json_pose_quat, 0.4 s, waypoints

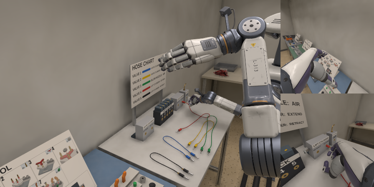R 580 -376 94, 65 10 -76, 37 -91 20, 9, tips 17 30 107, 18 64 108, 7 43 74, -10 40 66, -21 39 60. L 342 434 615, 73 -16 -67, -41 -88 -24, 96, tips 15 12 123, 21 -106 124, 4 -106 125, -13 -107 122, -28 -104 102. Base. Camera 72 1041 773, 52 -77 -37, -83 -56 -1
{"right": {"position": [0.580, -0.376, 0.094], "rotation": [0.027, 0.912, 0.215, 0.349], "gripper": 0.009, "thumb": [0.017, 0.030, 0.107], "index": [0.018, 0.064, 0.108], "middle": [0.007, 0.043, 0.074], "ring": [-0.010, 0.040, 0.066], "little": [-0.021, 0.039, 0.060]}, "left": {"position": [0.342, 0.434, 0.615], "rotation": [0.024, -0.879, 0.245, -0.407], "gripper": 0.096, "thumb": [0.015, 0.012, 0.123], "index": [0.021, -0.106, 0.124], "middle": [0.004, -0.106, 0.125], "ring": [-0.013, -0.107, 0.122], "little": [-0.028, -0.104, 0.102]}, "base": [0.000, 0.000, 0.000]}

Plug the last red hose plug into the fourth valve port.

{"right": {"position": [0.554, -0.256, 0.082], "rotation": [-0.090, 0.854, 0.391, 0.331], "gripper": 0.010, "thumb": [0.017, 0.029, 0.107], "index": [0.018, 0.065, 0.107], "middle": [0.006, 0.043, 0.074]}}
